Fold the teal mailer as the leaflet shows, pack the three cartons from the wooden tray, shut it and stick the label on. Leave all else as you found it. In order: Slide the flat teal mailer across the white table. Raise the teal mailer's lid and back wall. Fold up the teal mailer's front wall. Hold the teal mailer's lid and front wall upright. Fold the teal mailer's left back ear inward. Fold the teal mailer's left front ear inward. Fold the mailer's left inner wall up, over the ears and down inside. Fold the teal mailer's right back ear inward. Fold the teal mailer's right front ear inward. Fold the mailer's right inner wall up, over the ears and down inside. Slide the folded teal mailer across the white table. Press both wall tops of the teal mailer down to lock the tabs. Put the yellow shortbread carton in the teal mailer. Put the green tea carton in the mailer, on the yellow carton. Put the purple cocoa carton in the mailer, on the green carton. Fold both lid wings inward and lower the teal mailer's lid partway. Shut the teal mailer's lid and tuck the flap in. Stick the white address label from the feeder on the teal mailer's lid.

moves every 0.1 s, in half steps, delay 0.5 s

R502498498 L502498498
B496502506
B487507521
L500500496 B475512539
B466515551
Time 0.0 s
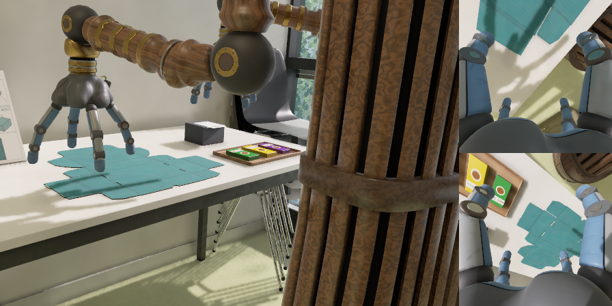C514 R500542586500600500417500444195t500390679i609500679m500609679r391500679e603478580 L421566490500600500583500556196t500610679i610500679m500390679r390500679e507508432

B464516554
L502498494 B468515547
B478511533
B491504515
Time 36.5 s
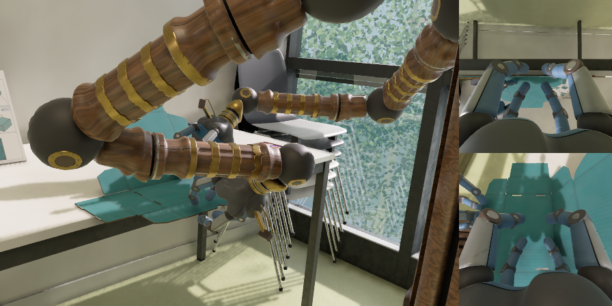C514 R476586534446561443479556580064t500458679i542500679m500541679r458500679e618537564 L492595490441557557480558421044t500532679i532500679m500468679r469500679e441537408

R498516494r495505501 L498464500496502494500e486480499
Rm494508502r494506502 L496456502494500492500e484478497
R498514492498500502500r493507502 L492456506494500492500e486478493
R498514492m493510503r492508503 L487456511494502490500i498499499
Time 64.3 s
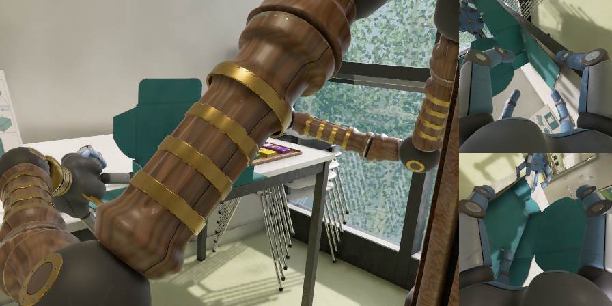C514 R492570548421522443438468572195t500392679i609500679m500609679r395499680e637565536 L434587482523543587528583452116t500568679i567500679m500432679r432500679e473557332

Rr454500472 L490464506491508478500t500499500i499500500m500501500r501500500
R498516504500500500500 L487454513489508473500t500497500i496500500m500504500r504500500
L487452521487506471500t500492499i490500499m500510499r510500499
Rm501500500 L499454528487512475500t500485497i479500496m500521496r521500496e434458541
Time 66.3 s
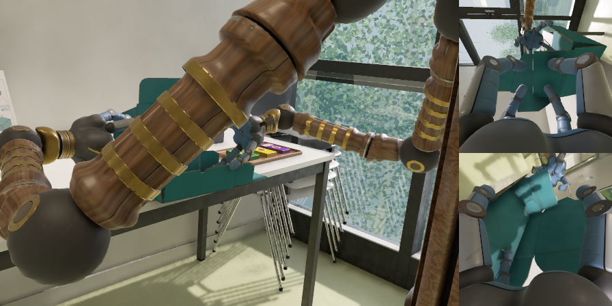C514 R492570548421522442438467572195t500391679i609500679m500609679r394501680e637565536 L452560504568502573551571451076t500549678i546500678m500454678r453500678e459560364

L502550502483500519500t500507502e480482493
L506534504479500527500t500507502r497501501e469468481
L504508502477500529500t500505501e461460476
L504494502475500529500t500503500
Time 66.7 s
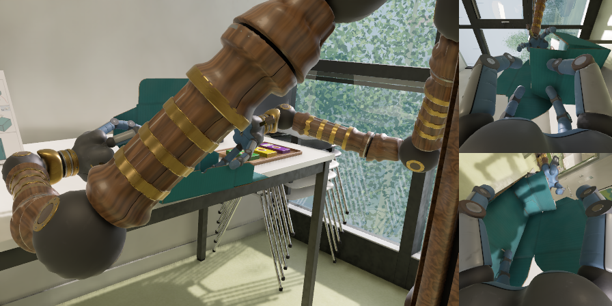C514 R492570548421523442438467571195t500391679i609500679m500608679r394500680e637565536 L452568505575494566550571450075t500545678i549500679m500451679r452499678e458560373

L504490504475500529500t500498499r500500499
Rr455497472 L506490506475500529500m499500500r501500500
Rm500501500 L506492506475500529500t500497499e450432494
L508494506475500529500
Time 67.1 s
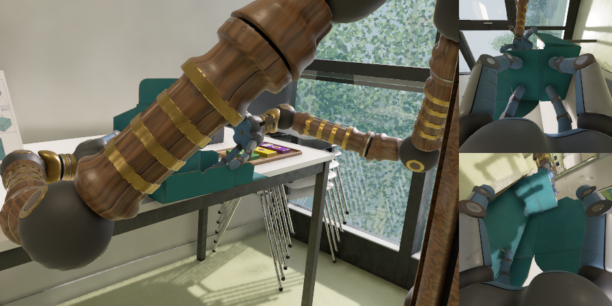C514 R492570548421523442438467571195t500391679i609500679m500608679r394501680e637565536 L453575505574515565538570440083t500552680i549500679m500450679r450500679e453555370

L508494506475500529500t500498499i499500500m499501500r501500500
Rt500502501 L508494508475500529500
L508494508475500529500r502500500
Rm501499499 L510494508475500529500t500498499i497500499m500502499r503500499e456416534
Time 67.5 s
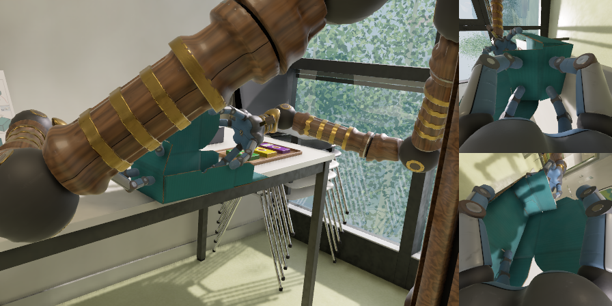C514 R492570548421523442438467571195t500391679i609500679m500609679r394500680e637565536 L453574506568543560524564427081t500551679i549500679m501450679r450500679e443542367

Rm501499500 L510494508475500529500t500494499i491500498m500508498r509500498
L510496509475500529500t500490497i485500495m500515495r515500495
L510496509477502529500t500486496i480500494m500520494r520500493
Rm500499500 L512498509477502529500t500503502i505500503m500496503r494500502
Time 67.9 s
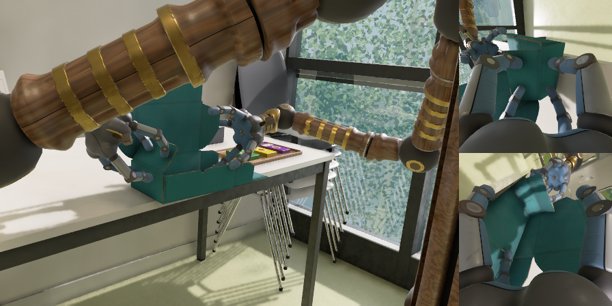C514 R492570548421523442438467571195t500391679i609500679m500610679r394500680e637565536 L454573506556566550512553416079t500549679i549500679m500451679r451500679e433527369

L512500509475500529500t500507503r489500504e481420571
Rm499499500 L512500509475500529500i517500506m500484506
L512500509475500529500t500501501i511500504m500490504r497500502
L510514509475500529500m500493503r500500501
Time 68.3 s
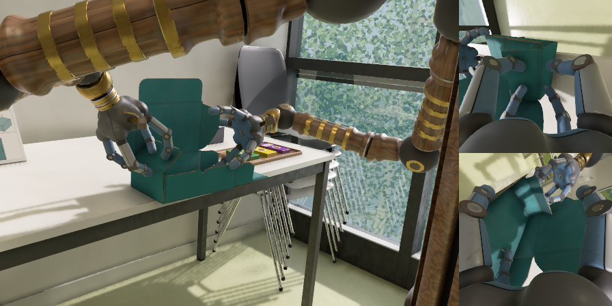C514 R492570548422522442438467571195t500391679i609500679m501609679r394500680e637565536 L455573508540584536502538408054t500538676i535500674m500465674r466500674e425509379

Rm500501500 L510530509475500529500
L508538510479500525500i502501501m500498501
L505536512483500521500m499500500
L500536510485500517500i500501500m500503498e519488567
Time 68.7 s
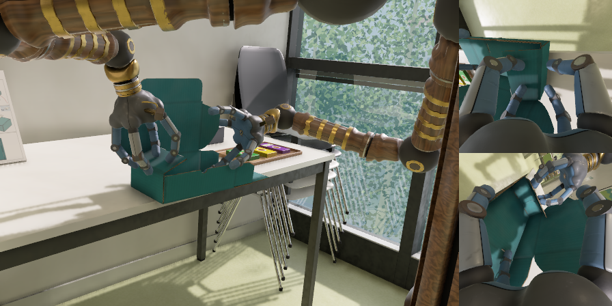C514 R492570548422523442438467571195t500391679i609500679m500608679r394500680e637565536 L457573509521596519496520402072t500545679i546500679m500454679r456500679e422494394

L496536508487500517500i498500500m500505498e519490559
Rt500501500 L492534502487500517500i497500499m500505498e518502549
Rr455497471 L490532494487500515500i496500499e516504539
L490524491491500510500i496500498m499503499
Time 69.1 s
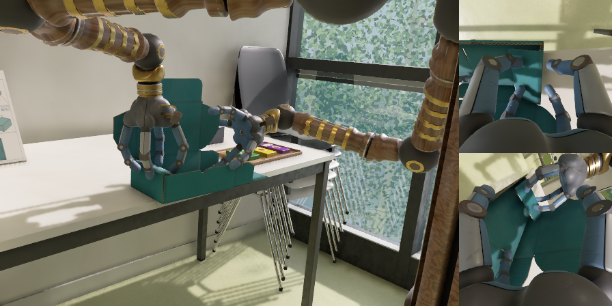C514 R492570548422522442438467571195t500391679i609500679m500609679r394500680e637565536 L458580511503600503494503400074t500544679i549500681m500451681r456500679e425488412

Rm500499501 L494514492
Rr454497472 L494506494500500502500
Rr455497473 L494506494i498500500
L494506494
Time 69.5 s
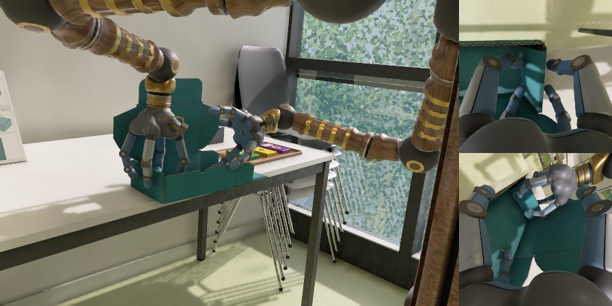C514 R492570548421522442438467571195t500391679i609500679m500609679r394500680e637565536 L456587511492599492494492401069t500544679i547500680m501456679r456500679e428487422

L494506494t500501500i499500500m499500500r499500500
Rm501499500r456497474 L494506494t500507500i506500500m499493501r493500500
Rt500501501 L494506492t500512500i514500500m499485501r488500500
L485502487t500516500i521500499m499478500r484500500
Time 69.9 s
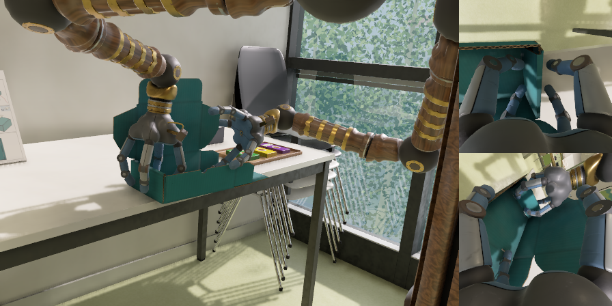C514 R492570548421522442438467571195t500391679i609500679m500609679r394500679e637565536 L454589510490599491494490401068t500544679i544500679m500457678r456500679e428487423

Rr457497474 L477498481t500514500i523501499m499477499r485500500
L481496485i518501498m499482498
Rt500501500m500501499 Li512501499m499489499
Li505502499
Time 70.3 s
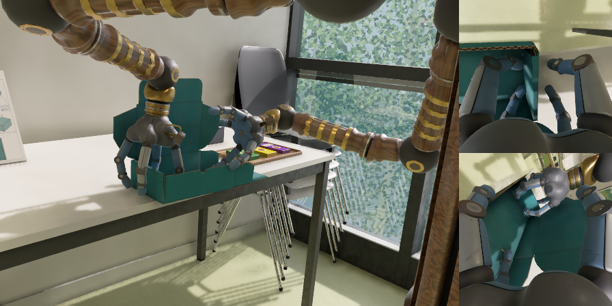C514 R492570548421522442438467571195t500391679i609500679m500608679r394500679e637565536 L453590508490599491494490401081t500551679i550499679m500450679r450500679e428488421

Li500502500m499500500
Rm499501500 Li497502500m499503500
Li495502501m499505501
L500506498i494502501m500507501
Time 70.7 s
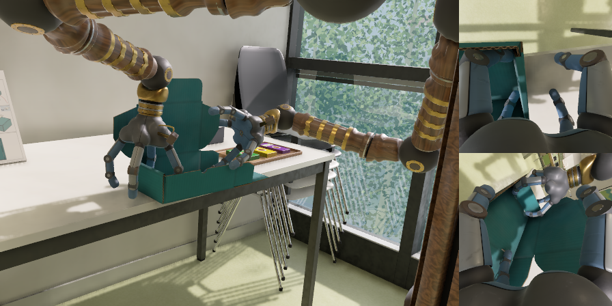C514 R492570548421522442438467571195t500391679i609500679m501608679r394500679e637565536 L450590506490599491494491401119t500564679i574499678m500426678r436500679e426488418

Rr457497474 L498512496i493501501m500508501
Rr457496474 L496514496i493501501m500508500
Rr457496475 L496514496i493501501m500507500
Rm500499500 L494520494i492501501m500507500e502504506
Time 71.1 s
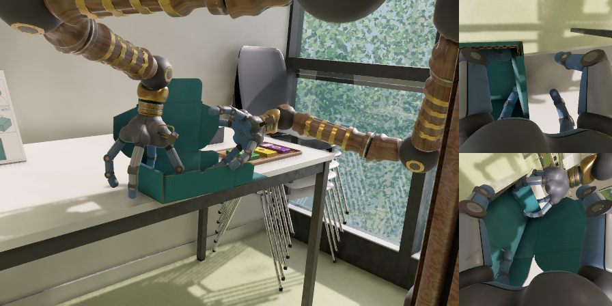C514 R492570548421522442438467571195t500391679i609500679m500610678r394500679e637565536 L450590506490599491494490401119t500565679i573500678m499426678r436500679e426488418

Rm500499501r458496476 L492526492i492500501m500508500
Rm501499501 L492526492i491499501m501508500
Li490499501
Rr459496476 Lm501509501
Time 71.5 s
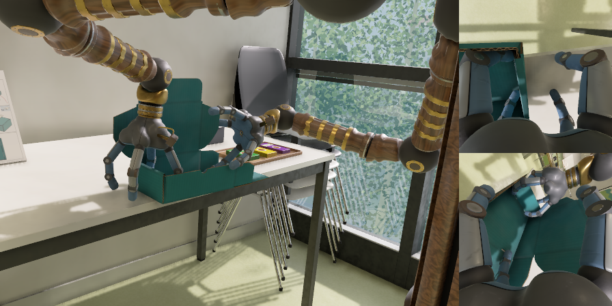C514 R492570548421522442438467571195t500391679i609500679m500610678r394500679e636565536 L450591506490599492494491401114t500565679i570501678m499431679r436500679e426489417

Rm500499500 Li489498501m502509501
Rr459496477 Li488497501m502510501
L496524494i487497501
Rt500499500 L502524500i487496501m503511501
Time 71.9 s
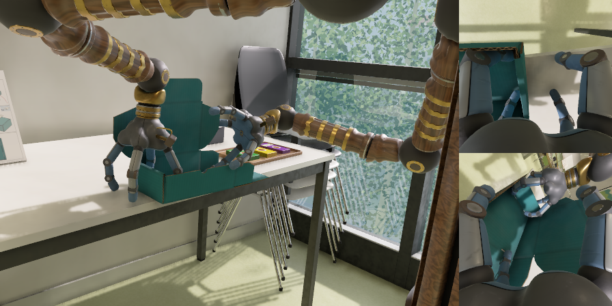C514 R492570548421522442438467571195t500391679i609500679m500609679r394500679e636565536 L450592506493600494494493400113t500565679i569502678m499432678r436500679e426489416

R496506506496502496500i501500500m500501500 L502524500i486496501
R492492508492502492500 Li487494500m505509500
R491482512488504491500m500501500r460497476 Li489493500
R493478514487504489500m500501500 Li491494500m504505500
R503484520492504490500 Li493494501m503503501
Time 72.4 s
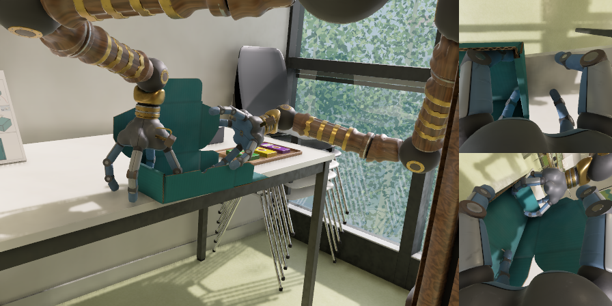C514 R492570548421522442438467571195t500391679i609500679m500608679r394500680e636565536 L450592506493600494494494400112t500565679i568503679m498434679r436500679e426490416

R515492525r474499483 Lm503502501
R523498525r481500487 Li495496501m503501501
R523502525r486500490e513486511 Li496496501
R523502525r490500493 Li497496501m503500501
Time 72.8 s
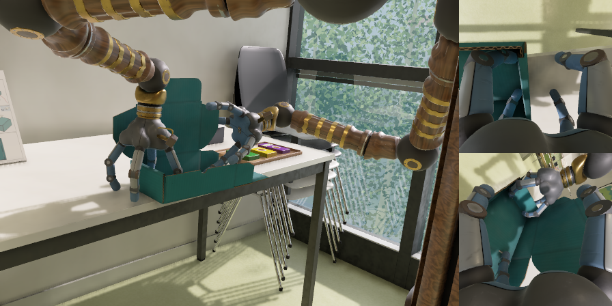C514 R490566549421521442438474574195t500390679i610500679m500609679r382498676e635563539 L451592507493600494494493400106t500565679i562501678m500439678r436500679e426490417

R523500523r494500495 Li498496501m503499501
R525496525r498500498 Li499496502
R529494529r501500500 Li500496502m503498502
R534490530r506500503 Li501496502m503497502
